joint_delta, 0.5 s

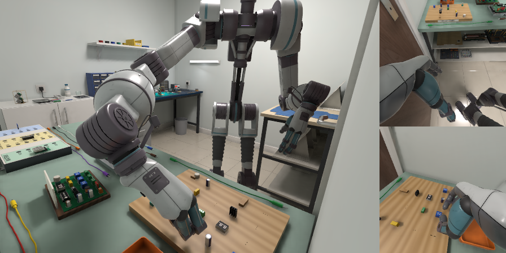R joints 63 27 -57 43 96 -68 -45, 799 -223 47, -31 17 -94, 63 77 -7, 7, tips 24 38 133, 26 78 135, 9 54 93. L joints -22 19 5 138 38 -91 10, 256 187 50, -40 -26 -88, -91 25 34, 119, tips 21 14 152, 30 -130 154, 6 -130 154. Torso joints 569. Base. Camera 1132 -182 376, -95 -8 -31, -9 100 2

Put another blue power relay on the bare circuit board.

R494503500512498505507501t500500500i500500500m500500500 Lt500500500i500500500m500500500 B500500500
